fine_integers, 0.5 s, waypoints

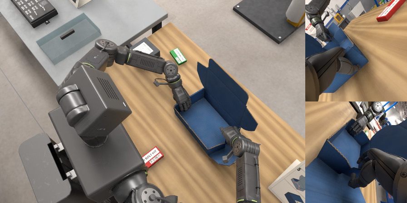R 505 -119 892, 17 -3 -98, 13 99 0, 19, tips 13 17 90, 14 62 91, 5 36 62, -8 34 56, -18 33 50. L 439 140 823, 0 -15 -99, 5 99 -15, 4, tips 14 -42 102, 17 -59 104, 3 -58 104, -10 -58 102, -24 -71 92. Base. Camera 84 -303 2034, 19 40 -90, 86 -51 -4
50497,-11866,89171,1979,29617,-211,1919,1349,1732,9039,1393,6177,9094,531,3646,6245,-832,3372,5554,-1781,3268,4988,43910,14015,82298,764,31265,-2429,353,1374,-4249,10206,1719,-5883,10407,295,-5841,10356,-998,-5836,10177,-2353,-7090,9212,0,0,0

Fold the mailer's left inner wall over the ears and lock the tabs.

50334,-11945,89693,1974,29624,-207,1937,1322,1639,9009,1397,6186,9102,531,3647,6256,-839,3418,5501,-1760,3271,4994,43787,13871,81823,756,31413,-1899,8,1788,-7010,8342,1706,-4385,9945,393,-5254,10160,-1018,-5514,10050,-2342,-7097,9215,0,-1,-1
